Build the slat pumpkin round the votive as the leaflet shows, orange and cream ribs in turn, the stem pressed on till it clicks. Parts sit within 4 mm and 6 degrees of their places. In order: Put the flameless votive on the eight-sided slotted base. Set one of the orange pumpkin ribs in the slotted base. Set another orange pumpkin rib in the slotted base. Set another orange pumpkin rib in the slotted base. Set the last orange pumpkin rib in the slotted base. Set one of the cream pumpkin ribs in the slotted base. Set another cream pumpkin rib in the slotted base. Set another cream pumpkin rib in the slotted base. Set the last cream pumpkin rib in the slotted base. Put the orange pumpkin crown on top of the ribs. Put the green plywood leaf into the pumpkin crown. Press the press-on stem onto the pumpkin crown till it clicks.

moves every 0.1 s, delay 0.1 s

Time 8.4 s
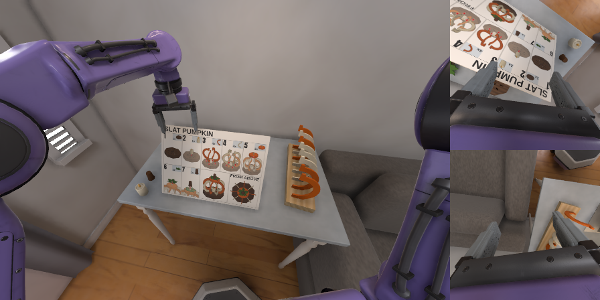C544 R629571299500600500401500487094e549513272 L459578354500600500401500487094e439523272 E493543

hold
R500498500 L500498500
R500494500e500494500 L500494500e500494500
R500488500e500487500 L500488500e500487500
R500481500e500480500 L500481500e500479500
R500475499e500476500 L500475499e500476500
R500469499e500474498 L500469499e500475500
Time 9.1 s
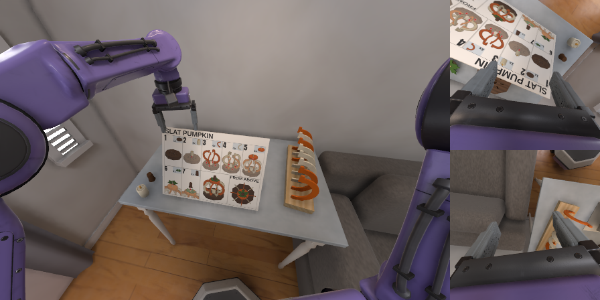C544 R629571300500600500401500487094e549513272 L459577354500600500401500487094e439523272 E493543

R500469500e500474498 L500469500e500475500
R500471500e500474499 L500471500e500475500
R499474500e500475500 L500475500e500475500
R500475500e500475500 L500475500e500475500
R500476500e500475500 L500476500e500475500
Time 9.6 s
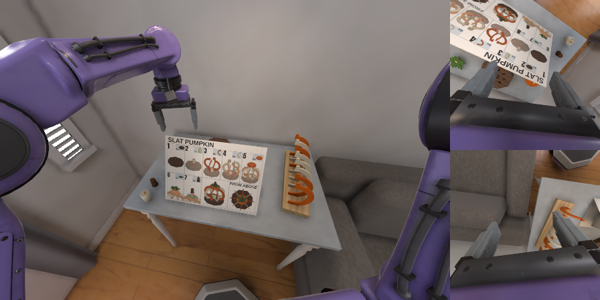C544 R629569299500600500401500487094e549513272 L459576354500600500401500487094e439523272 E493543

R500476500e500475500 L500475500e500475500
R500475500e500475500 L500475500e500475500
R500474500e500475500 L500475500e500475500
R500474500e500475500 L500475500e500475500
R500475500e500475500 L500476500e500475500
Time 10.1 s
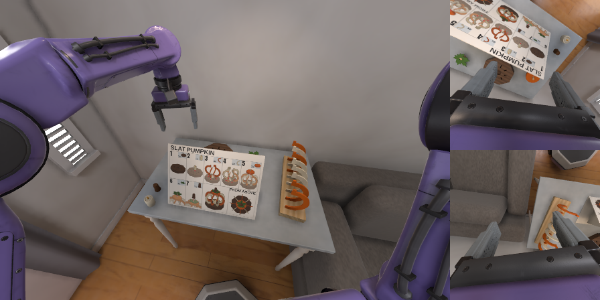C544 R629569300500600500401500487094e550513272 L459576354500600500401500487094e439523273 E493543

R500475500e500475500 L499475500e500475500
R500476500e500475500 L499475500e500475500
R499476499e499475500 L500475500e500475500
R499476499e499475500 L500476500e500475500
R500477500e499475501 L500477500e500475500
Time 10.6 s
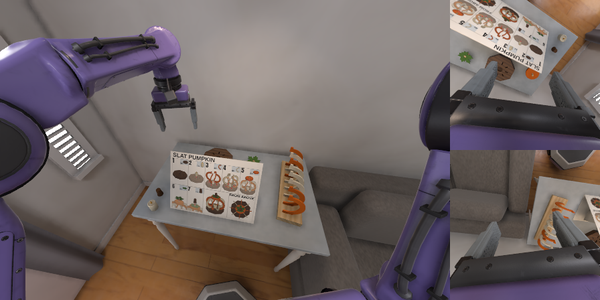C544 R629569300500600500401500487094e550513272 L459576354500600500401500487094e439523273 E493543

R500481500e500476502 L500481499e500474499
R500488500e500483502 L500487499e500481499
R500494500
hold
hold
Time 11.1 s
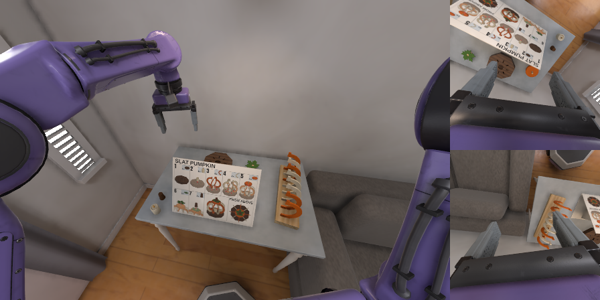C544 R629571299500600500401500487094e549513273 L459578354500600500401500487094e439523272 E493543

B501500498
B506500487
B514500469
R501500500 L502500502 B522499451
B528498439
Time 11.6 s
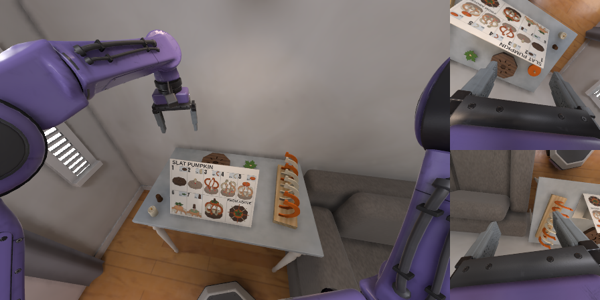C543 R629571300500600500401500487094e550513274 L459577354500600500401500487094e439523274 E493543

R503502503 L504502505 B531498434
B529498438
B524499448
B517499463
L498497495 B510500482
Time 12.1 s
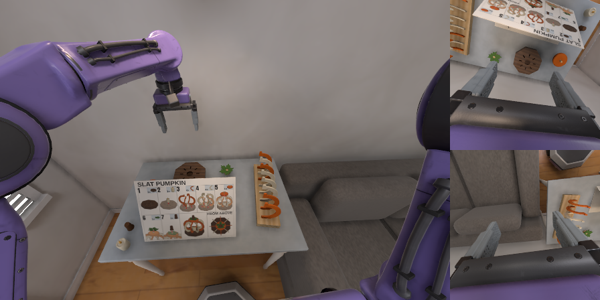C544 R629571299500600500401500487094e549513271 L459578354500600500401500487094e439523271 E493543

R498498497 L497498496 B511500496
R497499500 B523500502
B537500501
L498504508 B543500501
B538500501
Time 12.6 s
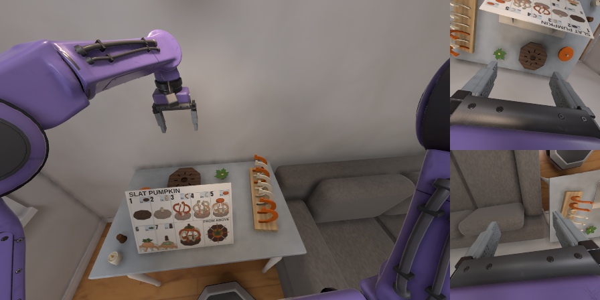C543 R629571300500600501401500487094e549513275 L459576355500600501401500487094e439523275 E493543

B524500501
hold
R501496485
hold
hold
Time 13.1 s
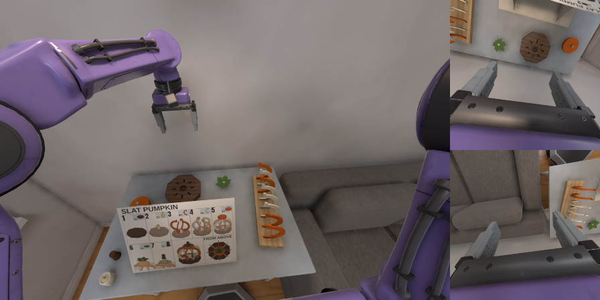C544 R629571298500600499401500487094e550513268 L459578352500600499401500487094e439522268 E493543

hold
hold
hold
hold
hold
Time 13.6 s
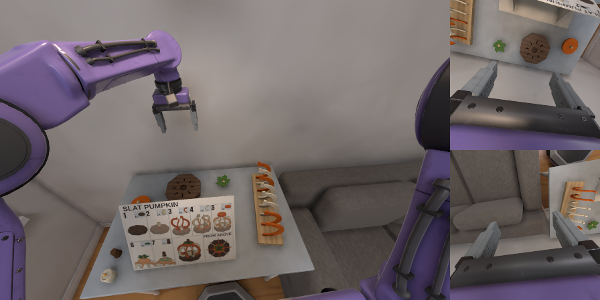C544 R629571299500600499401500487094e549513270 L459578354500600499401500487094e439523270 E493543

hold
hold
L498503503500500500464
L492507501500502500500
L483511495500505500500
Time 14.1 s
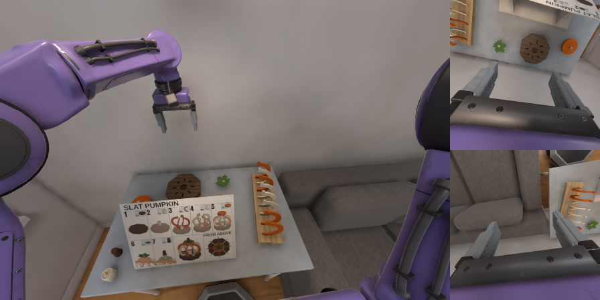C544 R629571299500600500401500487094e549513272 L459578354500600500401500487077e439523272 E493543

L470519487500508500500
L459526483500510500500
L450533481500513500500
L446537479500514500500
L444539476500515500500
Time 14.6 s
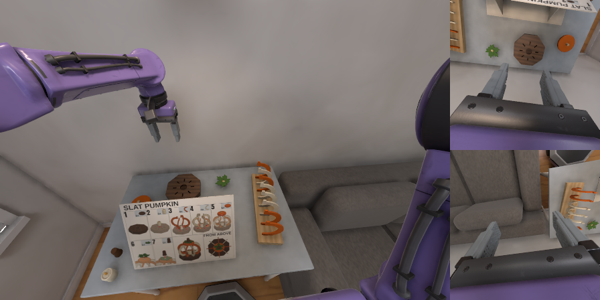C544 R629571300500600500401500487094e549513273 L445587349500600500400500499058e430520268 E493543

L444539473500516500500
L446539469499516500500
L448539466500516500500e457504480
L450540463500515501500e458505478
L452540461500515501500
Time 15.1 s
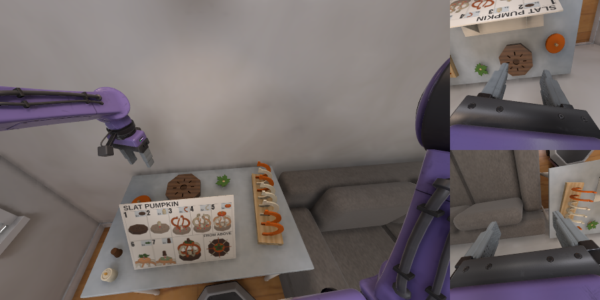C544 R629571299500600500401500487094e549513272 L421605337500600500403500523058e412519259 E493543

L455540457499515501500
L459540454499516500500
L464541451500515500500
L468544451500515500500
L474548452500513501500e474514479
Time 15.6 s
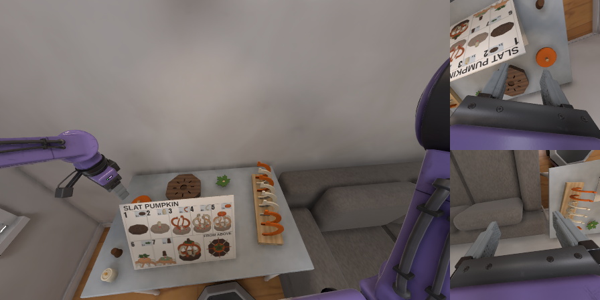C544 R629571299500600500401500487094e549513272 L401623317500600500411500546058e395523247 E493543

L478553455499513501500
L481556457499512501500
L482557457499512500500
L484557456500511500500e484518502
L486556456500511500500e485519505
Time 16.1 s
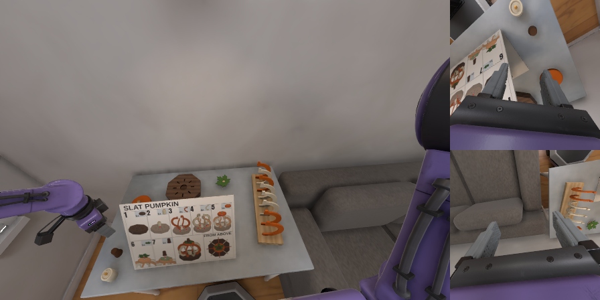C544 R629571299500600500401500487094e549513272 L391647297500600500423500563058e384530241 E493543

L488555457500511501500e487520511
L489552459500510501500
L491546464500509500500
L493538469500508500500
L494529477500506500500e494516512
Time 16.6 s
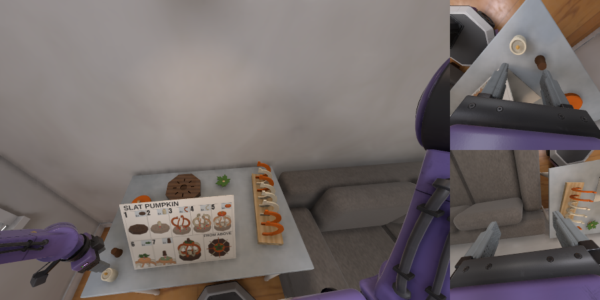C544 R629571299500600500401500487094e549513272 L385671278500600500434500575058e378539246 E493543

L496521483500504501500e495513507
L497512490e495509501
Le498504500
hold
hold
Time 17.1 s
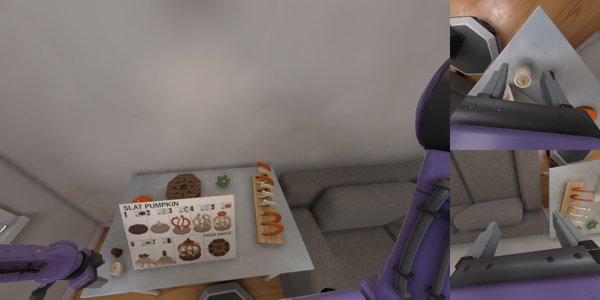C544 R629571299500600500401500487094e549513272 L384680271500600499439500579058e376545249 E493543

hold
hold
L506500506
L512501511
L518508515
L518516515
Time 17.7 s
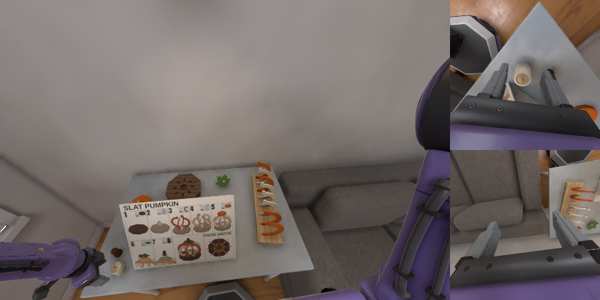C544 R629571300500600500401500487094e549513273 L385680273499600500439500579058e376545250 E493543

L513525511
L506529505
L501527501e487531498
L500521500e490524496
L500512500
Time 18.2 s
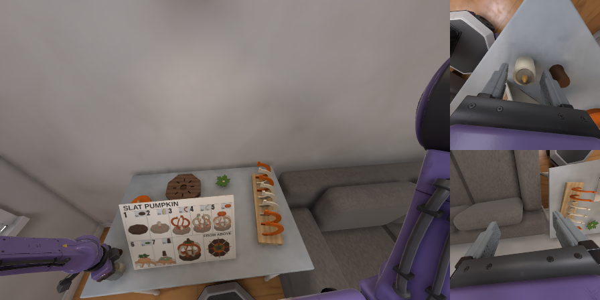C544 R629571299500600500401500487094e549513272 L390690277499600499439500579058e372557254 E493543

hold
hold
hold
hold
L499500499501500500460
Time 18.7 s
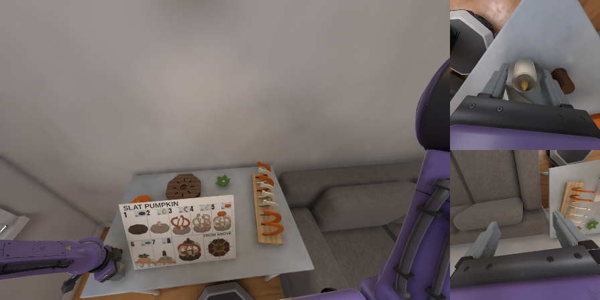C544 R629571299500600500401500487094e549513272 L390693277499600499439500579058e370561253 E493543

L499500499500500500460
L500500500500500500460
L500500500500500500490
L500500500500500500490
L500500500500500500490
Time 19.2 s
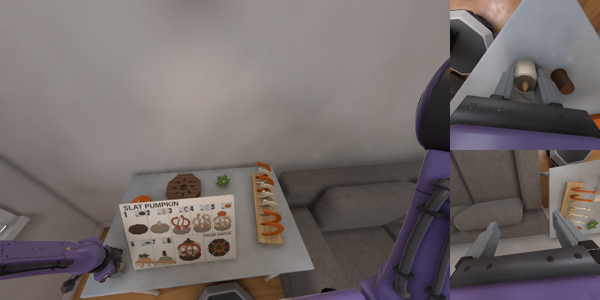C544 R629571299500600500401500487094e549513272 L390693277499600500439500579037e370561253 E493543

hold
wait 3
L499490501
L498479504
L494465511
L490457518e517458499
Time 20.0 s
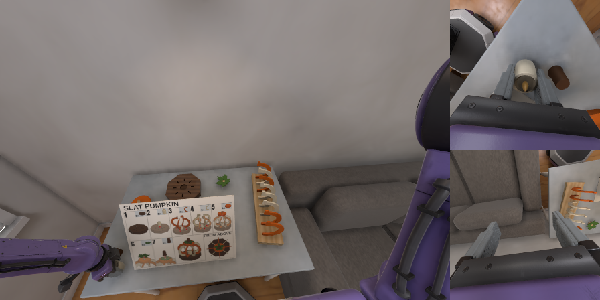C544 R629571299500600500401500487094e550513272 L390689278500600500439500579037e372557253 E493543

L485450529e512463486
L483447537e503474474
L483446544
L486447547
L489447549
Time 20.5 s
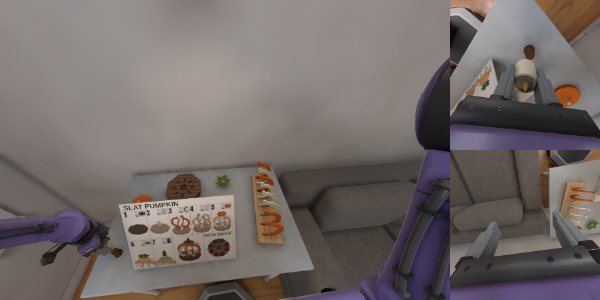C544 R629571300500600500401500487094e549513273 L383667292499600500439500579037e376543247 E493543

L494449551
L499455556e506498513
L504466561
L511483565
L518498567
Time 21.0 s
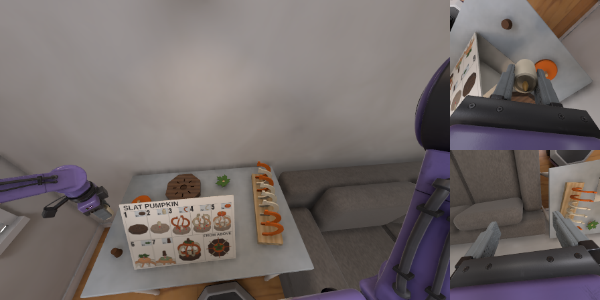C544 R629571300500600500401500487094e549513273 L381647317499600499439500579037e379540250 E493543

L527512565
L534521562
L540526556
L544528552
L548529547
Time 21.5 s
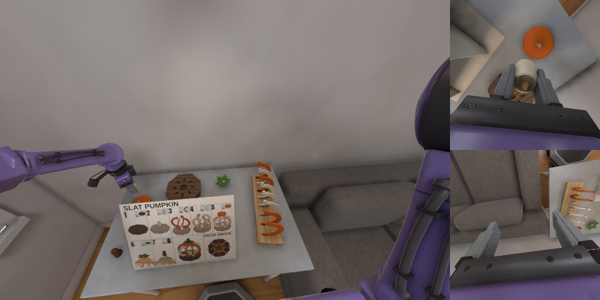C544 R629571299500600500401500487094e549513272 L395653344500600498439501579037e390549274 E493543

L552529543
L555529538
L557529534
L558529528
L556528523
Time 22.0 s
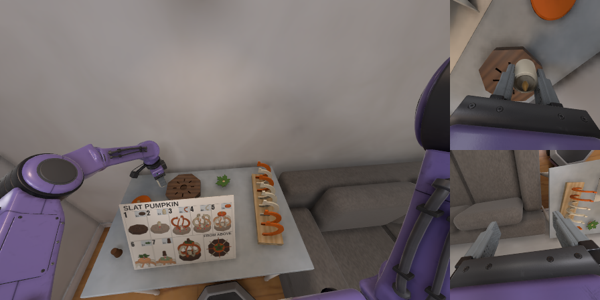C544 R629571299500600500401500487094e549513272 L419666362500600499439501579037e409564291 E493543

L546529517
L535530512
L522528507
L512523503
L504515501
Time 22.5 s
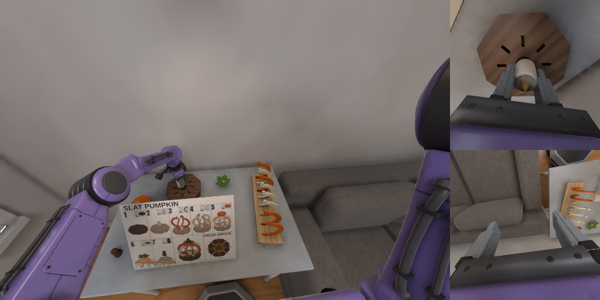C544 R629571299500600500401500487094e549513272 L437679369500600499439501579037e424580297 E493543

hold
hold
hold
hold
L500502501
L502504502
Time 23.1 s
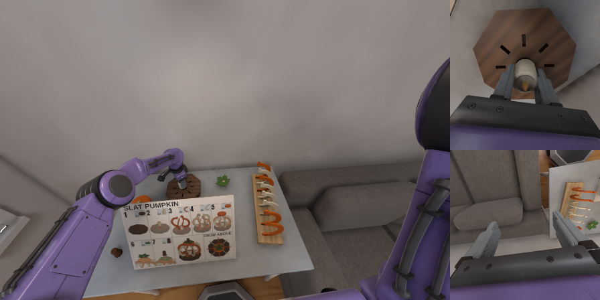C544 R629571299500600500401500487094e549513272 L437681369500600500439500579037e426584297 E493543

L502506502
L501506501
L500506500
L500506500
L500507500
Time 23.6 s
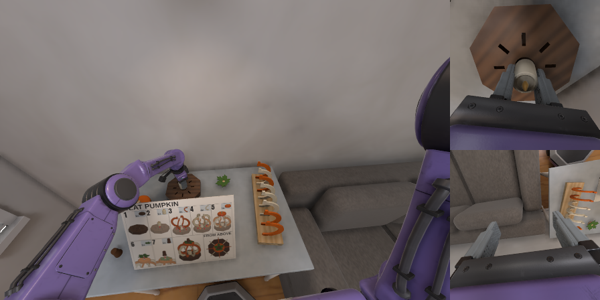C544 R629571299500600500401500487094e549513272 L438684369500600500439500579037e428587297 E493543

L500506500
L500506500
L500506500
L500507500
L500506500
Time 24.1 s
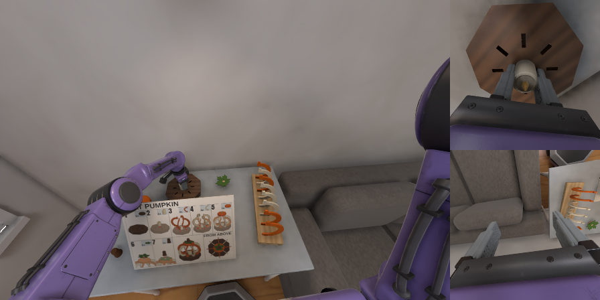C544 R629571299500600500401500487094e549513272 L438687369500600500439500579037e429590297 E493543

L500504500
hold
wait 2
L500500501
hold
hold
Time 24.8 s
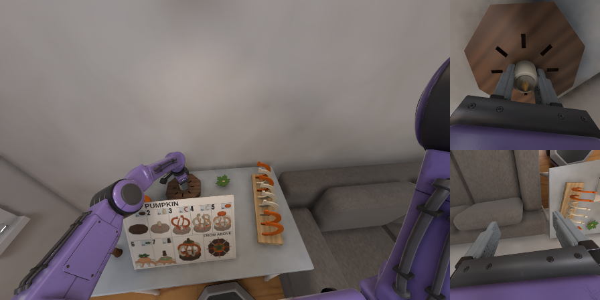C544 R629571300500600500401500487094e549513273 L438688370500600500439500579037e429592297 E493543

hold
L500500500
hold
hold
hold
L500500500500500500513
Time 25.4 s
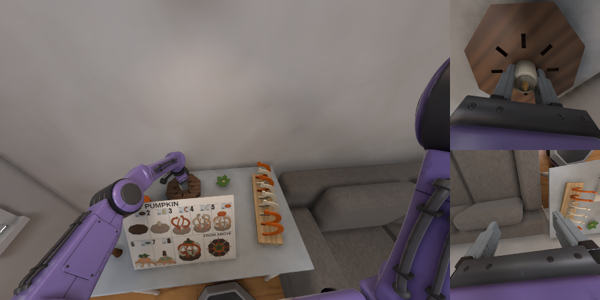C544 R629571299500600500401500487094e549513272 L438688369500600500439500579037e429592297 E493543

hold
hold
hold
L500499500
L500492500
L500482499
